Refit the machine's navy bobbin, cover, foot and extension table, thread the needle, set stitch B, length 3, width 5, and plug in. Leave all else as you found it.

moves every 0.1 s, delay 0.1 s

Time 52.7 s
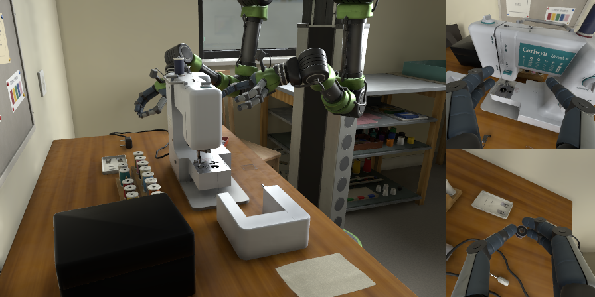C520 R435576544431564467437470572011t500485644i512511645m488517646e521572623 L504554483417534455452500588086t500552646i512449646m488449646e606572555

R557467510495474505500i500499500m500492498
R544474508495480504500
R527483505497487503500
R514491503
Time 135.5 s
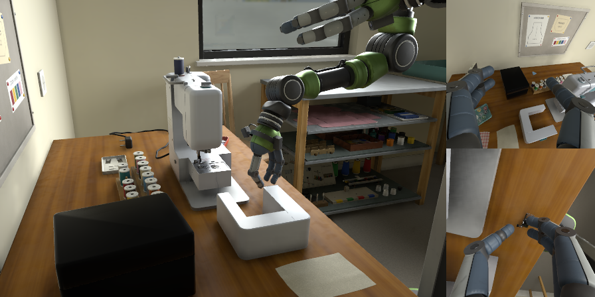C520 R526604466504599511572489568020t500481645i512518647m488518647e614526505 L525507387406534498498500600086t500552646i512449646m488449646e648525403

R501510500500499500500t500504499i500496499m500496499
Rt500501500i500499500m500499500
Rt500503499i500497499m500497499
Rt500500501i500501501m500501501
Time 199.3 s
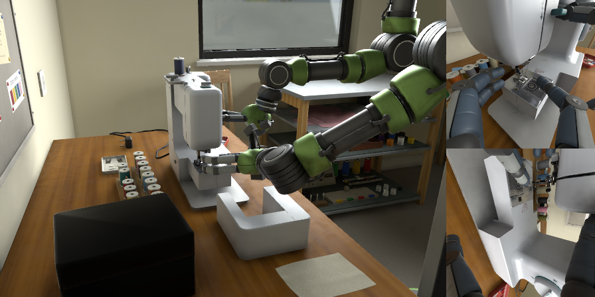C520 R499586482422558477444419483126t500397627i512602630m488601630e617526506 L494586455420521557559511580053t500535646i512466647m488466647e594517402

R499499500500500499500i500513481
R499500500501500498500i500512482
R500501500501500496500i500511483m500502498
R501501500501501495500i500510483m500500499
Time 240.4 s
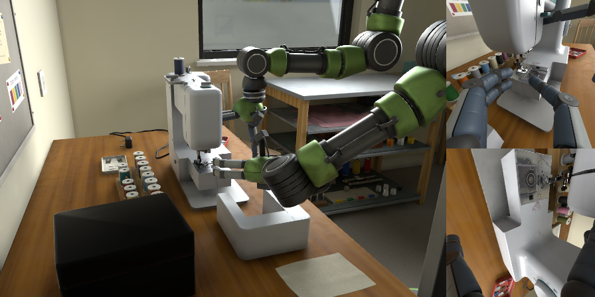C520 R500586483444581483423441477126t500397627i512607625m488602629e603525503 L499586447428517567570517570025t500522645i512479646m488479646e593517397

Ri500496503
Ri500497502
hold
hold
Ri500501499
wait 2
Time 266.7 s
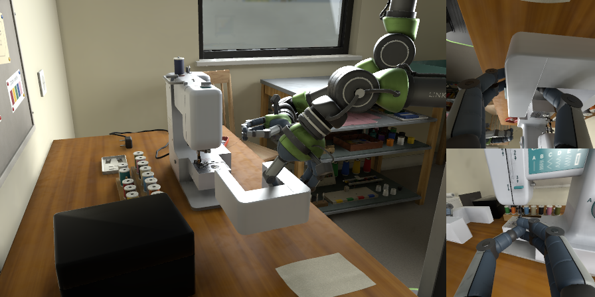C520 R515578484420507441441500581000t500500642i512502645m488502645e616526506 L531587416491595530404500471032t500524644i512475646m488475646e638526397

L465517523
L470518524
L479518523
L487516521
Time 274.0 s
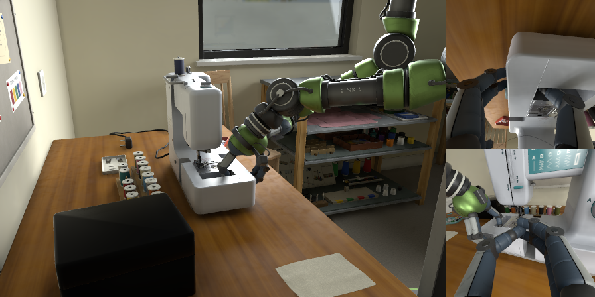C520 R515578484420507441441500581000t500500642i512502645m488502645e616526506 L509598453489595528404498471039t500529644i512473646m488473646e608522409

hold
hold
hold
hold
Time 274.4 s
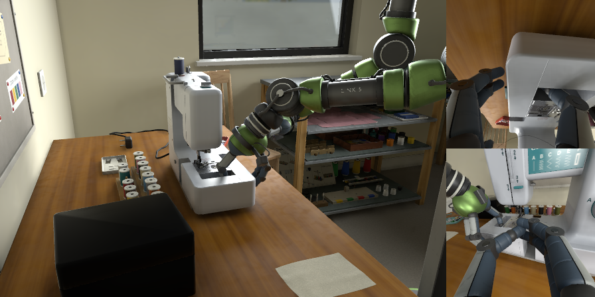C520 R515578484420507441441500580000t500500642i512502645m488502645e616526506 L509598453489595528404498471055t500537645i512465646m488465646e608522409

hold
L501494499501501499500
L502486499501501498500t500499500
L503477496t500495500i500504500m500505500
L503470493t500494500i500505500
L499471480t500488500i500511500m500512500
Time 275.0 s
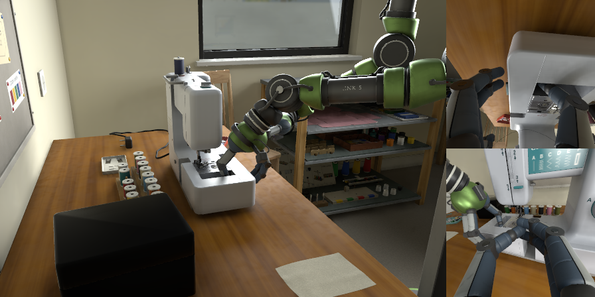C520 R515578484420507441441500580000t500500642i512502645m488502645e616526506 L510595453491595529404499472053t500535645i512466646m488465646e609522408

L493477464501500500500t500488500i500511500m500511500
L485486447503500500500t500488500i500511500m500511500
L477494437504500500500t500495500i500498500m500511500
L475505440t500495500m500504500
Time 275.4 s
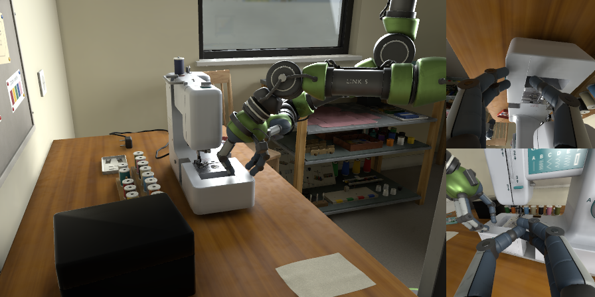C520 R515578485420507441441500580000t500500642i512502645m488502645e616526506 L508588445491595530404500472031t500522645i512470648m488477646e611523405

L478518452502500501500t500496500i500502497m500504500
L485527472t500493498i500503498m500504499
L493529490501500501500t500491497i500500499m500507498
L497524504t500492498i500502500m500507500
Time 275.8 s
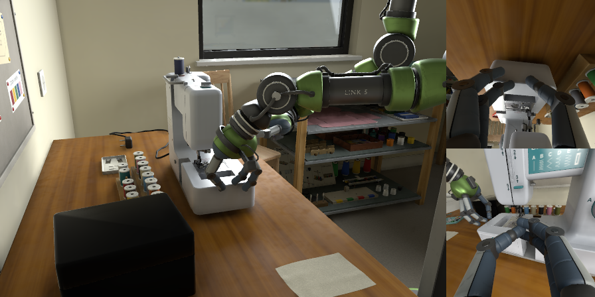C520 R515578484420507441441500580000t500500642i512502645m488502645e616526506 L501591429492594533404501472024t500516645i512465646m488484645e606522402

L497519514t500494498i500503500m500505501
L495517520i500503500
L493515524t500497498i500504499m500499505
L493513522t500497499i500504499
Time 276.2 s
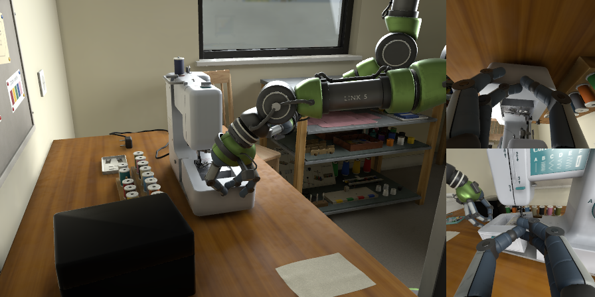C520 R516578484420506441441500580000t500500642i512502645m488502645e616526506 L500593429490593534404500472009t500508643i512467646m488496637e604521402

Lt500497499i500504499
Lt500497499m500494509
Lt500496499i500503500m500495509
Lt500495498m500496509
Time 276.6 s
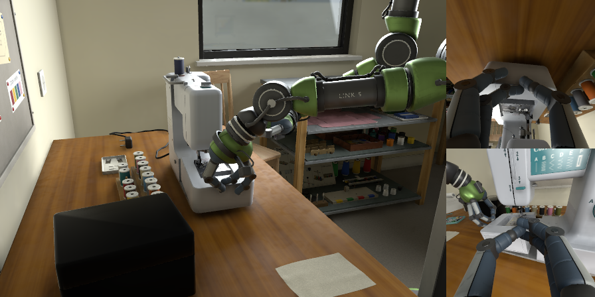C520 R516578484420507441441499580000t500500642i512502645m488502645e616526506 L499593433489594534404499472004t500507642i512472645m488499635e603521403

Li500503500
hold
L499514509t500494497i500503499m500497508
L499514511
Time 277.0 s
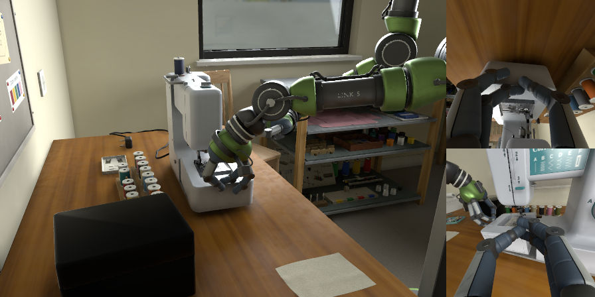C520 R516578484420507441441500580000t500500642i512502645m488502645e616526506 L498593434489594534404499472001t500506641i512475645m488500634e603521403

L498514513t500493496i500503499m500497508
L498514514
L498514513t500492497i500503500m500496509
L499514513
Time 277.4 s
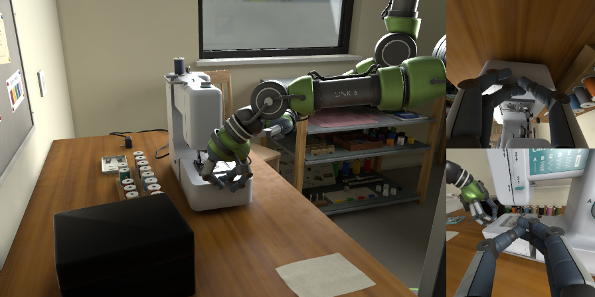C520 R516578484420507441441500581000t500500642i512502645m488502645e616526506 L498593436489593534404499472000t500504640i512478644m488503633e602520404

L499515512t500492496i500503499m500496508
L499515512t500492496i500504499m500497508
L500515511t500491495i500504499
Lt500491495m500497508
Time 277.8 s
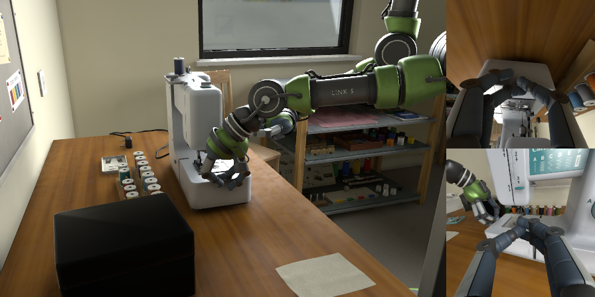C520 R516578484420507441441500581000t500500642i512502645m488502645e616526506 L497593438489593534404499472000t500502640i512482643m488504633e601520405

hold
Lt500495498i500499500m500495509
Lt500497499i500498501m500494510
Lt500498499i500497501m500493510
Lt500499500i500496501m500492510
L501512505m500491510
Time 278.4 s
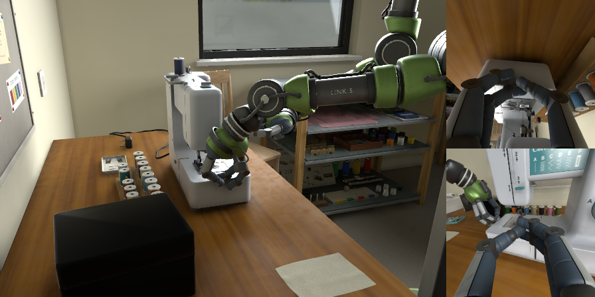C520 R516578484420507441441500580000t500500642i512502645m488502645e616526506 L497593439489593534404499472000t500501639i512482644m488504633e600520405

L501509504t500500501m500491511
L501502503t500499500
L501494502m500492510
L502490497
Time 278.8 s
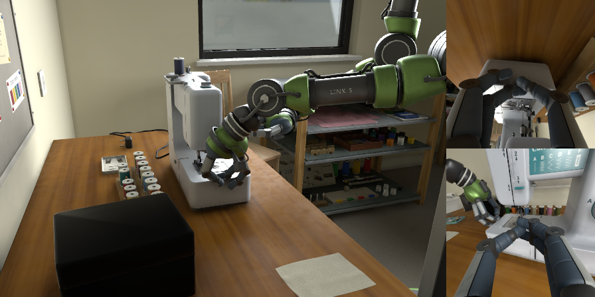C520 R515578484420507441441500581000t500500642i512502645m488502645e616526506 L497593439489594534404499472000t500503640i512479644m488504634e601520405

L504488490m500491508
L506492483t500513505i500505503m500483509
L507499480i500507503m500482509
L506504484
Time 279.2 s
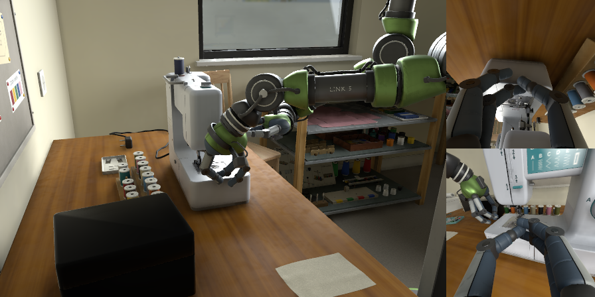C520 R514578485420507441441500581000t500500642i512502645m488502645e617527506 L497591438491594533404501472000t500503641i512479644m488504637e602521404

Lt500505501i500504500m500490504
hold
hold
hold
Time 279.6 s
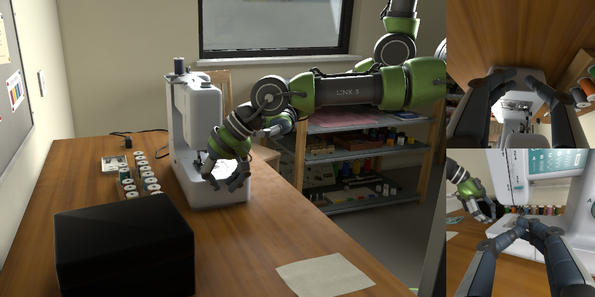C520 R515578484420507441441500581000t500500642i512502645m488502645e617526506 L498591433491594533404501472013t500516645i512485647m488486646e604521403

L501499498
L502500497500499501500
L502507496
L502515497
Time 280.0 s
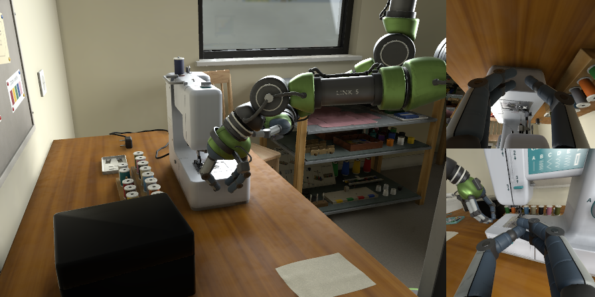C520 R515578484420507441441500580000t500500642i512502645m488502645e617526506 L498591433491594533404500472013t500516645i512485647m488486646e604521403

L501515498
L501510499499500500500
hold
R501499500 L501501500
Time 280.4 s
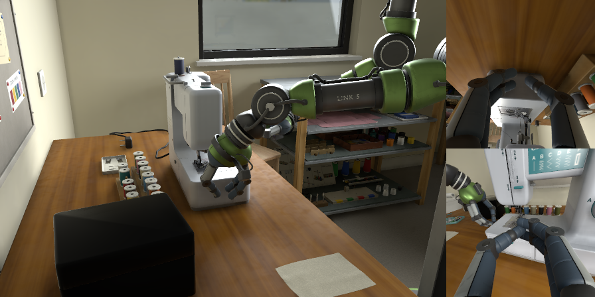C520 R515578484420507441441500581000t500500642i512502645m488502645e617526506 L498595432490594533404500471013t500516645i512485647m488486646e603521403

L501500500500500500500
hold
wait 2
L500499501
L500499503
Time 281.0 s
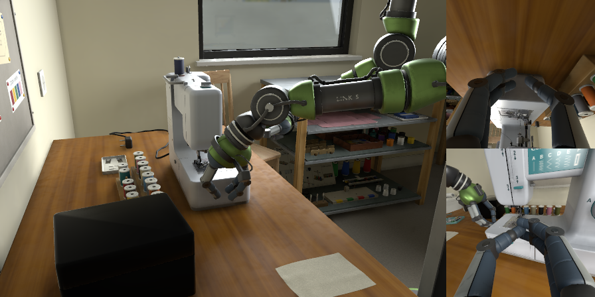C520 R515578484420507441441500580000t500500642i512502645m488502645e617526506 L498596432490594533404500471013t500516645i512485647m488486646e603521403

L499499506
L499499507
L498499507
L499500507
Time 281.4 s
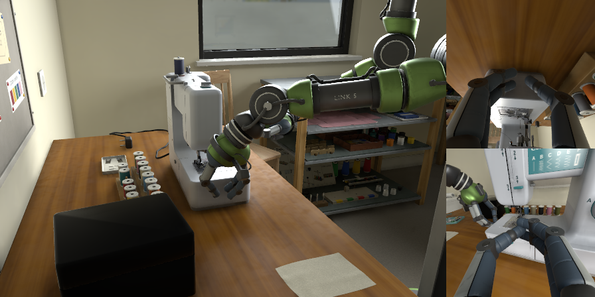C520 R515578484420507441441500581000t500500642i512502645m488502645e617526506 L498596434490594533404500471013t500516645i512485647m488486646e602521404

L499500507
L499500507
L498499507
L498499507
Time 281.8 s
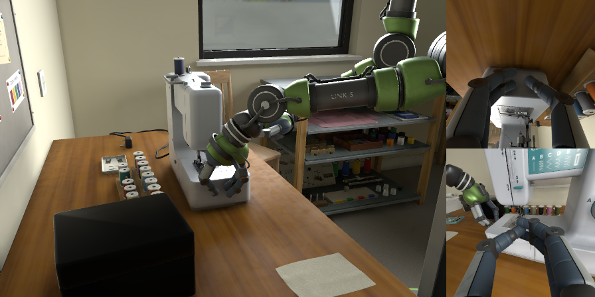C520 R515578484420507441441500581000t500500642i512502645m488502645e617526506 L497596436490594533404500471013t500516645i512485647m488486646e601520404

L498499508
L498499508
L498499509
L497499511
